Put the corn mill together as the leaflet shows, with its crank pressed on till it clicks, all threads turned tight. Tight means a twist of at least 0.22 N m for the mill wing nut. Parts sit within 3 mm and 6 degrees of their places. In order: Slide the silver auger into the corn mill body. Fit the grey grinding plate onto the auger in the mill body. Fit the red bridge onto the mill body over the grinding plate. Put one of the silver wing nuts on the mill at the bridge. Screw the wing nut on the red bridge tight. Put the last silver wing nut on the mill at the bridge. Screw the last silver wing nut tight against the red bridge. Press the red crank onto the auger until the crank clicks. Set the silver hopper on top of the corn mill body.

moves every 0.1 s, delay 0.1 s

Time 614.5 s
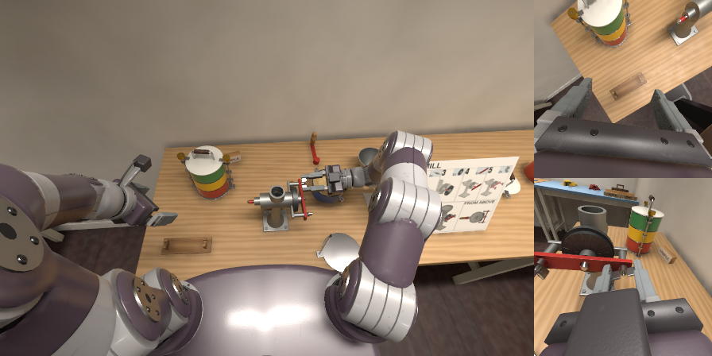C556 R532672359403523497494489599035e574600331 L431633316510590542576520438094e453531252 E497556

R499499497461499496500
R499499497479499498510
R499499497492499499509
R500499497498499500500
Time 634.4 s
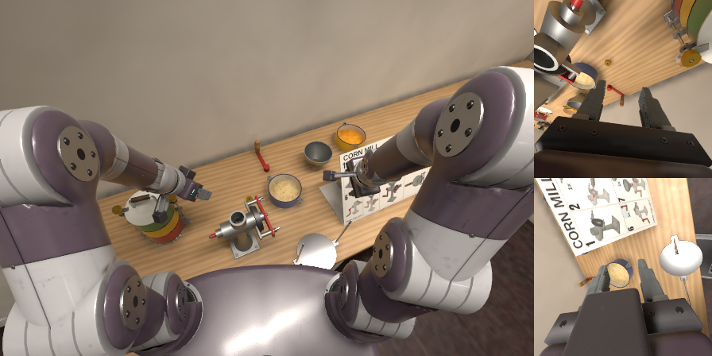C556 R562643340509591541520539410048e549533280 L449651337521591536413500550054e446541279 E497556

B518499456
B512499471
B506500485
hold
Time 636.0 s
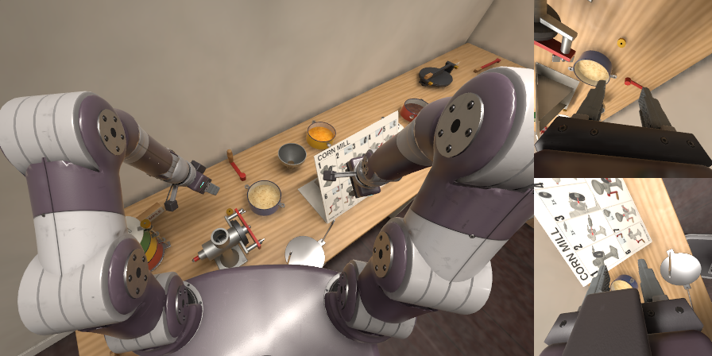C556 R562643340509591541520539410048e549533280 L454661349524592530417504555054e445549296 E497556

L517532540500504500500
L517532539501503500500
L517532541503503500500
L517533542504503500500
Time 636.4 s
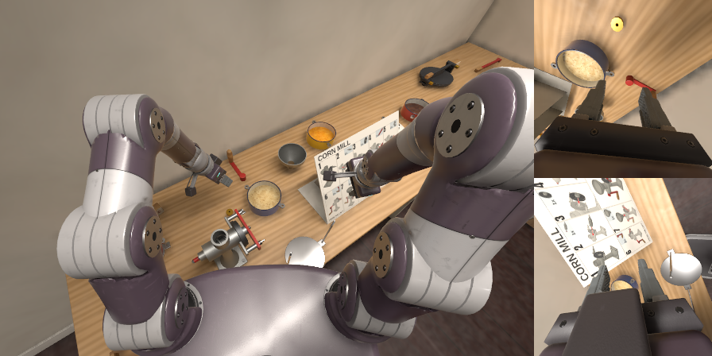C556 R562643340509591541520539410048e549533279 L461675365526593526420505560054e448563314 E497556

L517532541505502500500
L516530539505502500500
L513525533505501500500
L508514519
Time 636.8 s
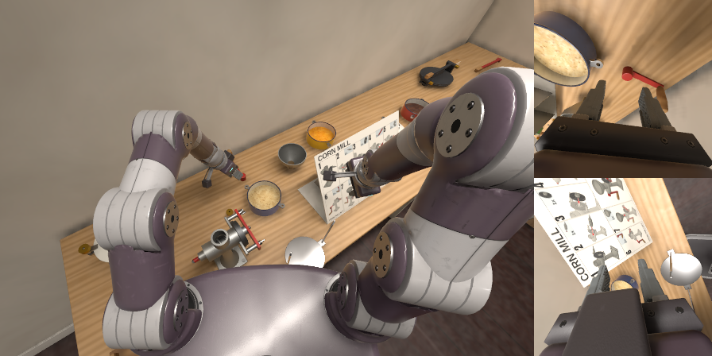C556 R562643340509591541520539410048e549533279 L468690383526592529423502563054e452580325 E497556

hold
hold
hold
L500510503501509499500
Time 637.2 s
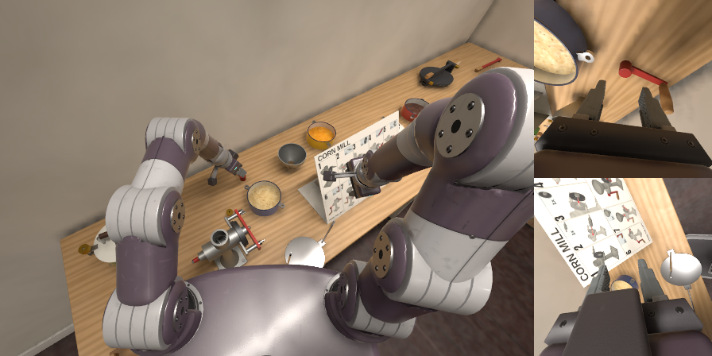C556 R562643340509591541520539410048e549533279 L470693388526591532423500563054e453586328 E497556

L501521507501516499500
L501526508501515500500
L503524507501511500500
L506522505501507500500
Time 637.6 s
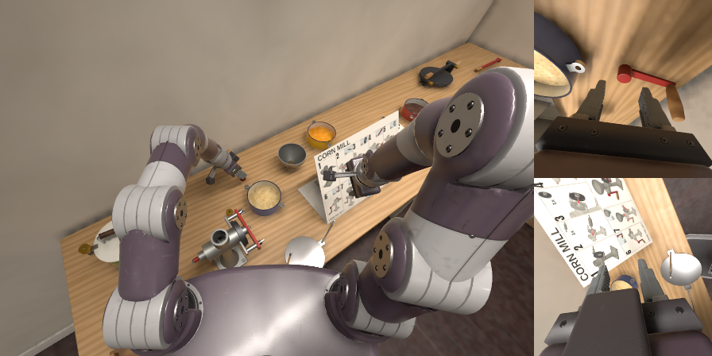C556 R562643340509591541520539410048e549533279 L470701390532591528434500575054e452595330 E497556

L507520504
L507516504
L505512503
L502506501
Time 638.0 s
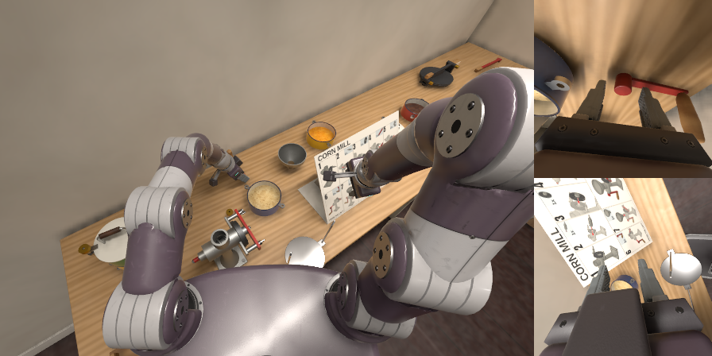C556 R562643340509591541520539410048e549533279 L473710393534590526439500579054e453605333 E497556

hold
hold
hold
L500499499
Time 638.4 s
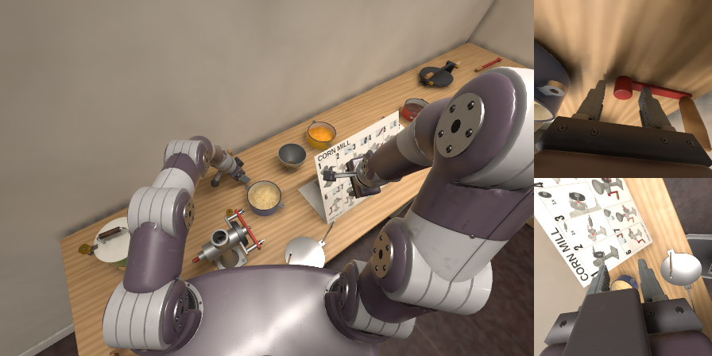C556 R562643340509591541520539410048e549533279 L473711393534590526439500579054e453607333 E497556

L500499499500500500460
L500499499500500500460
L500499499500500500460
L500499499500500500473
L500497499
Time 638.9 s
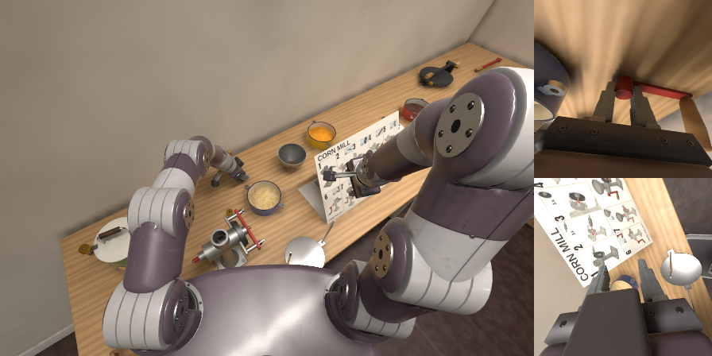C556 R562643340509591541520539410048e549533279 L473711393534590526439500579028e453607333 E497556

L499488499
L498477499
L497465497501500500500
L496458494
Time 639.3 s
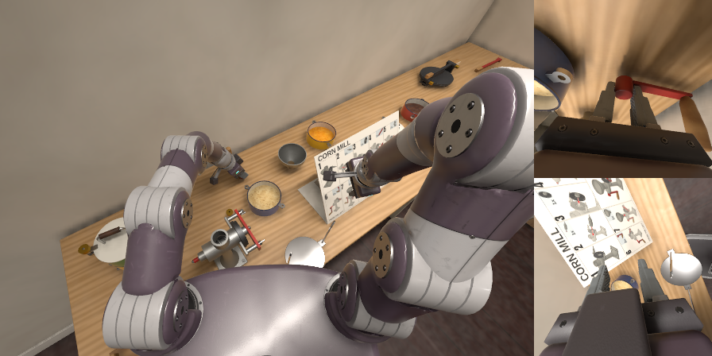C557 R562643340509591541520539410048e549533279 L473705393534590526439500579028e453603332 E497556

L495456485499501500500
L495459476497501500500e497455489
L496462465496501500500
L496464457496502500500
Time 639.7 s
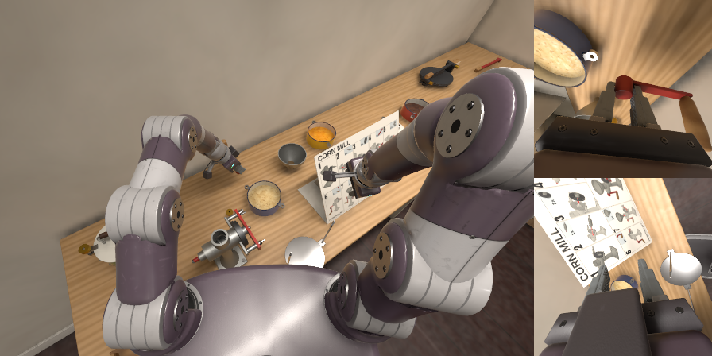C556 R562644340509591541520539410048e549533279 L471688386534591525439502579028e452585328 E497556

L497464453497502500500
L497465453497502500500
L497465453498502500500
L497466453499502500500
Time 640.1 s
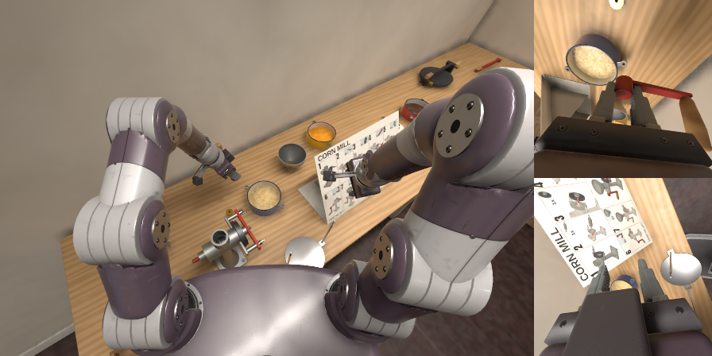C556 R562644340509591541520539410048e549533279 L470673367535591520441505580028e451566317 E497556

L496465454500502500500
L496465454501502500500
L497466454502502500500
L497467456503501501500
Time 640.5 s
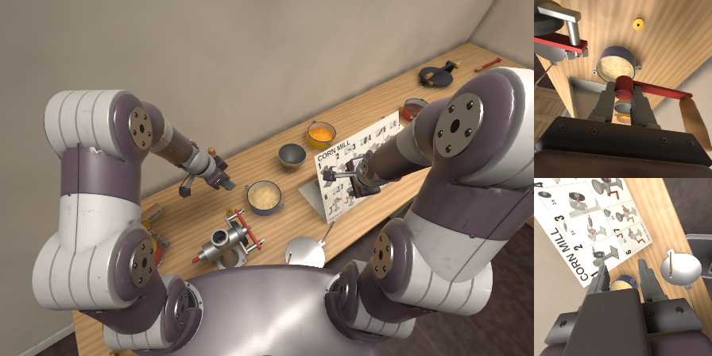C556 R562644340509591541520539410048e549533280 L469659348535591521442503581028e450551299 E497556

L498475468503501501500
L499486481502501500500
L499494491
hold
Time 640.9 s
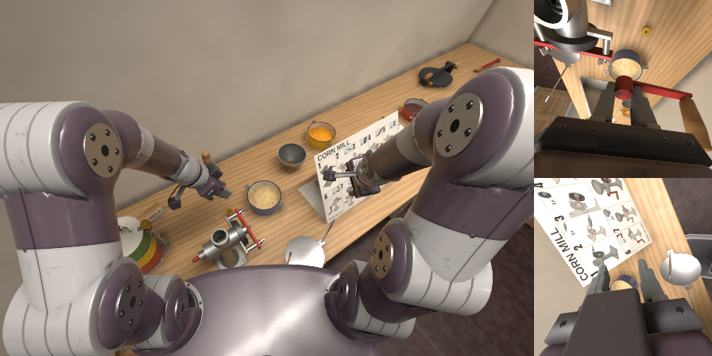C556 R562643341509591541520539410048e549533280 L468650337535590524443500582028e449542283 E497556

hold
hold
L500498499 B500500501
B496500508
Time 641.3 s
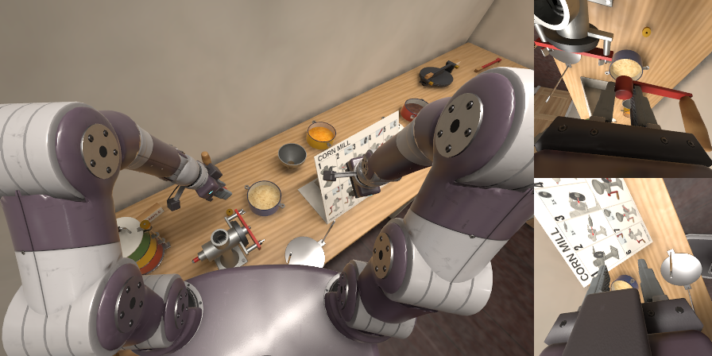C556 R562644340509591541520539410048e549533280 L468650337535590524443500582028e449542282 E497556

L500498499502500501500 B489501520
B480502535
L498498495501500500500 B473503548
L498498495 B467503560
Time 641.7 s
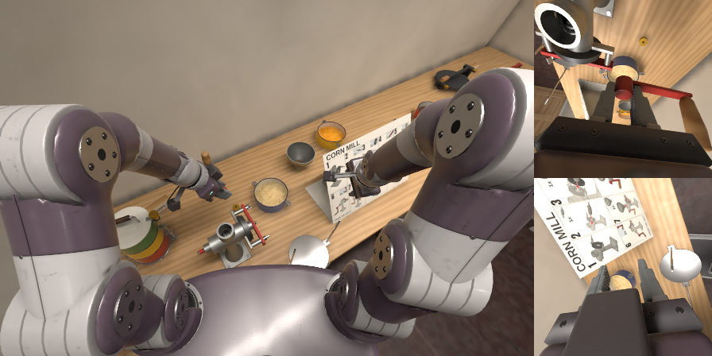C557 R562644339509591541520538410048e549533278 L468650336535591525443499582028e450541282 E497556

B463502567
B460502573
B460502574
B460502574
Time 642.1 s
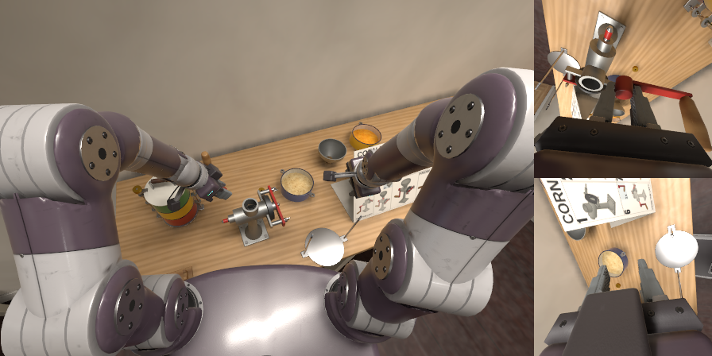C556 R562643340509591541520539410048e551533280 L468650337535590525443500582028e452542286 E497556

B463502567
B467503559
B473502549
B480502537
